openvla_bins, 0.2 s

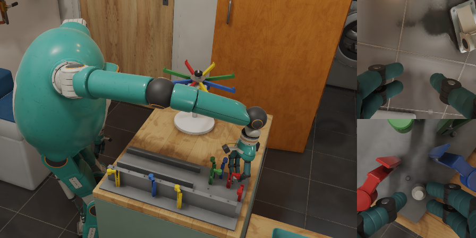R 203 189 1283, -15 82 56, -30 -57 76, 21, tips 0 -20 146, 12 19 147, -12 19 147. L -467 203 2186, -11 85 51, -17 50 -85, 30, tips 0 24 146, 12 -23 147, -12 -23 147. Base. Camera 1829, 5 -81 -58

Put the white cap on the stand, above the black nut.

126 135 133 128 128 128 23 128 132 128 128 124 128 128 124 128 128 128 128 128 128 128 62 128 128 128 128 128 128 128 128 128 128 128 128
